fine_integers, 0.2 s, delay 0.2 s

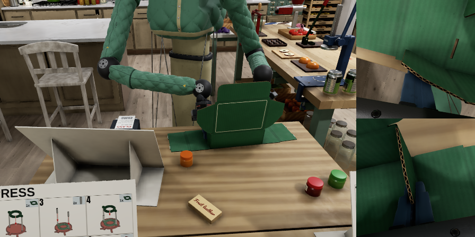R 543 336 808, 46 29 -84, 53 -85 0, 3. L 312 523 820, 12 8 -99, 53 -85 0, 0. Base. Camera 1483 616 1449, -80 -35 -49, -40 92 -2
54253,33568,80844,-27644,-7907,-8062,255,31165,52334,81992,-29706,-8543,-2156,0,0,0,0

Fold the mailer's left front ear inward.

54312,33612,80553,-27580,-7910,-8127,0,37647,51872,81944,-30043,-8636,-523,0,2,-11,-1
